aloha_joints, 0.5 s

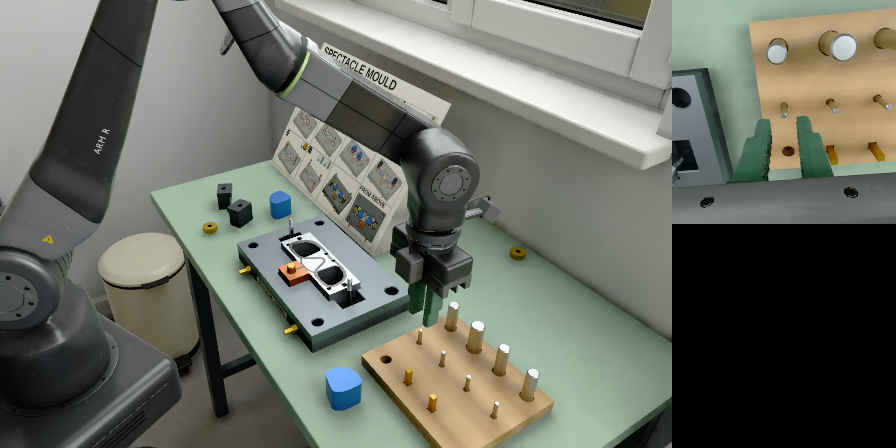R joints 44 41 84 0 55 -20, 384 -404 75, 0 0 -100, -41 -91 0, 21. Torso joints 355. Camera -166 -630 611, 69 47 -56, 56 -83 0
[0.768, 0.716, 1.458, 0.000, 0.968, -0.345, 0.19, 0.355]

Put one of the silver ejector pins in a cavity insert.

[0.768, 0.767, 1.475, 0.000, 0.900, -0.345, 0.19, 0.355]
